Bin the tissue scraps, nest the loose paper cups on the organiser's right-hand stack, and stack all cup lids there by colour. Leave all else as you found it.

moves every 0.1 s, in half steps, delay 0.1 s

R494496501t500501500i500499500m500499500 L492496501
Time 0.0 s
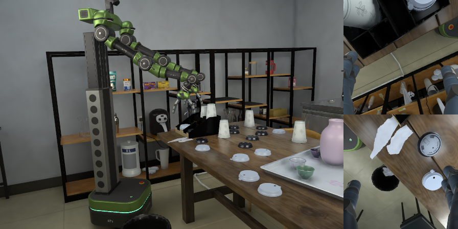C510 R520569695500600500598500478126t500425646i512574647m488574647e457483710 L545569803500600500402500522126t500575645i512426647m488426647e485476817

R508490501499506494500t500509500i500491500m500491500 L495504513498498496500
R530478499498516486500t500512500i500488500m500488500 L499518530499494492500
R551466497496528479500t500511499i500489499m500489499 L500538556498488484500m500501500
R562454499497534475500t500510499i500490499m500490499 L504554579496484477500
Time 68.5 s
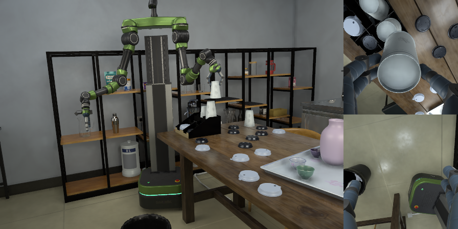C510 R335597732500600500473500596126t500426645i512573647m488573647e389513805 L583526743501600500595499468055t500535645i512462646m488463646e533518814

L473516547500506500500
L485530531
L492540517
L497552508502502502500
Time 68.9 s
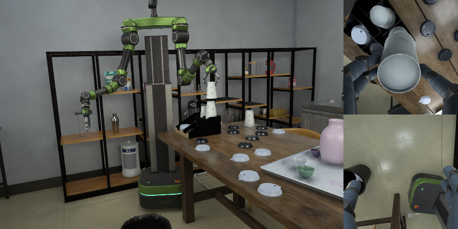C510 R335597732500600500473500596126t500426645i512573647m488573647e389513805 L577528752501600499593499464055t500535645i512462646m488463646e528519823

L500564504
L502576504
L502588504
L502592502
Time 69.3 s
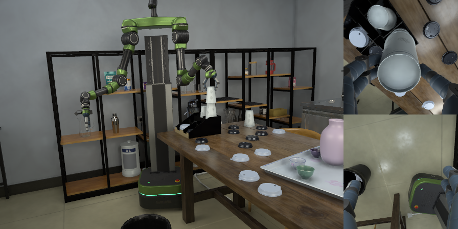C510 R335597732500600500473500596126t500426645i512573647m488573647e389513805 L577540753500600501593501463055t500535645i512462646m488463646e525520830

L500588502
L500578502
L500568502
L502556502
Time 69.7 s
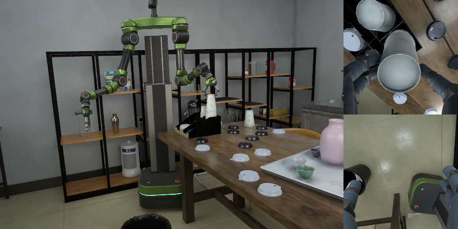C510 R335597732500600500473500596126t500426645i512573647m488573647e389513805 L577553753500600501593501463054t500535645i512462646m488463646e523520833

L502544502t500494500i500506500m500505500
L502532504
hold
hold
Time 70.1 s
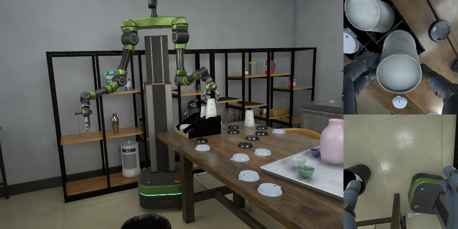C510 R335598732500600500473500596126t500426645i512573647m488573647e389513805 L577561753500600500593500463056t500536645i512462646m488463646e522520835

L502508502500500500500
L502506502
hold
L502500502
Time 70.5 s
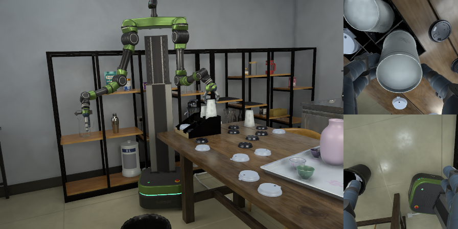C510 R335598732500600500473500596126t500426645i512573647m488573647e389513805 L577562753500600500593500463058t500536646i512461647m488462646e522520835

L502498502
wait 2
L502500502t500493499m500505500
L502502504t500497500i500503500m500502500
Lt500501500i500499500m500499500
Lt500502500i500498500m500498500
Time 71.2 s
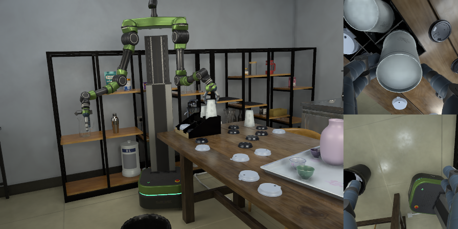C510 R335598732500600500473500596126t500426645i512573647m488573647e389513805 L577562753500600500593500463059t500537646i512460647m488462647e522520835

Lt500503500i500497500m500497500
L502494502t500504500i500496500m500496500
L502470502t500512500i500490500m500490500
L510444505t500519500i500483500m500483500
L536432520500494500500t500524500i500478500m500478500
